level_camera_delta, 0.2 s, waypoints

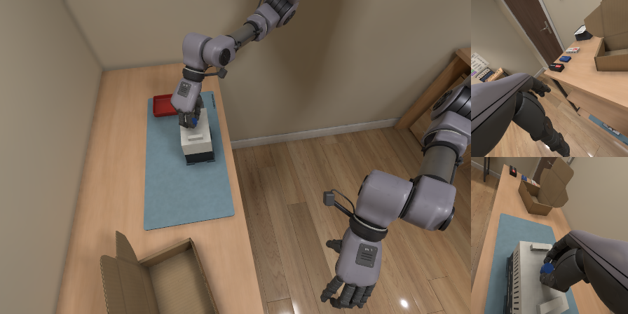R -138 597 509, -1 100 1, -44 1 -90, 18, tips 16 30 124, 22 63 125, 5 63 125, -12 42 56, -28 40 51. L 213 586 62, -9 99 -5, 23 7 97, 96, tips 15 12 123, 26 -105 124, 5 -106 125, -16 -106 122, -40 -102 103. Base. Camera 749, 0 85 53, 100 0 0

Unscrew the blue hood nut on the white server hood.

R499500501500438499485t500513497i500495498m500494498r500500500l500500500 L500500500 B500500500
